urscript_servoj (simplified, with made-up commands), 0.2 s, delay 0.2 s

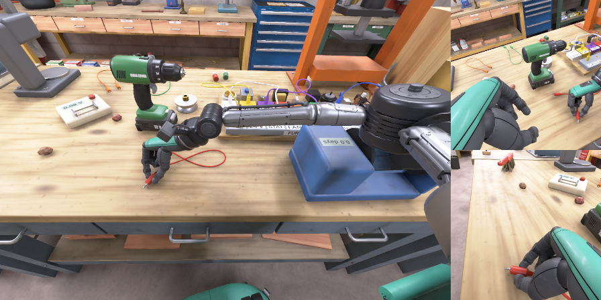R joints 89 36 -97 106 88 -32 34, 431 87 17, -33 41 -85, 74 68 4, 2, tips 16 33 124, 16 56 125, 7 44 71, -9 40 63, -21 39 56. L joints 15 99 16 107 129 -71 12, 426 297 280, -16 -45 -88, -95 31 1, 10, tips 15 -29 124, 15 -65 126, 7 -43 74, -10 -40 66, -22 -39 59. Torso joints 248. Base. Head -14 40. Camera 134 -21 400, 66 -19 -73, -25 -97 3
right: servoj([1.5553, 0.6269, -1.6887, 1.8500, 1.5332, -0.5656, 0.6018])
right: rq_move(249)
right: set_thumb([0.016, 0.033, 0.124])
right: set_index([0.016, 0.056, 0.125])
right: set_middle([0.007, 0.044, 0.071])
right: set_ring([-0.009, 0.040, 0.063])
right: set_little([-0.021, 0.039, 0.056])
left: servoj([0.2675, 1.7345, 0.2727, 1.8596, 2.2526, -1.2348, 0.2104])
left: rq_move(228)
left: set_thumb([0.015, -0.029, 0.124])
left: set_index([0.015, -0.065, 0.126])
left: set_middle([0.007, -0.043, 0.074])
left: set_ring([-0.010, -0.040, 0.066])
left: set_little([-0.022, -0.039, 0.059])
set_torso([0.248])
set_base([0.000, 0.000, 0.0000])
set_head([-0.2497, 0.7020])

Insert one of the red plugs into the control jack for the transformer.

right: servoj([1.5860, 0.6352, -1.6557, 1.8665, 1.5617, -0.6061, 0.6107])
right: rq_move(255)
right: set_thumb([0.016, 0.038, 0.123])
right: set_index([0.016, 0.051, 0.124])
right: set_middle([0.007, 0.044, 0.066])
right: set_ring([-0.010, 0.040, 0.059])
right: set_little([-0.021, 0.040, 0.053])
left: servoj([0.2657, 1.7359, 0.2730, 1.8587, 2.2538, -1.2338, 0.2091])
left: rq_move(227)
left: set_index([0.015, -0.064, 0.126])
left: set_ring([-0.010, -0.041, 0.065])
left: set_little([-0.021, -0.039, 0.059])
